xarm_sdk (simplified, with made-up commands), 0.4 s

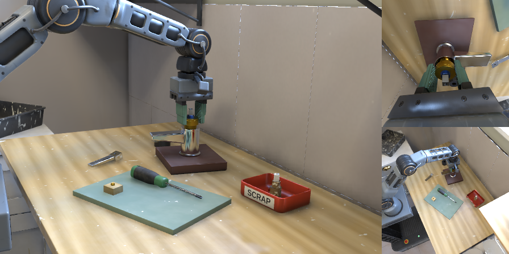R 627 90 968, 0 0 -100, -100 -3 0, 38. Camera 154 -977 1244, 39 89 -25, 92 -40 2
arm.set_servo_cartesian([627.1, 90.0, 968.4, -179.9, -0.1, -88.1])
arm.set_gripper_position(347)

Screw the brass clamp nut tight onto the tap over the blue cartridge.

arm.set_servo_cartesian([627.1, 90.1, 966.3, -180.0, 0.1, -139.6])
arm.set_gripper_position(276)
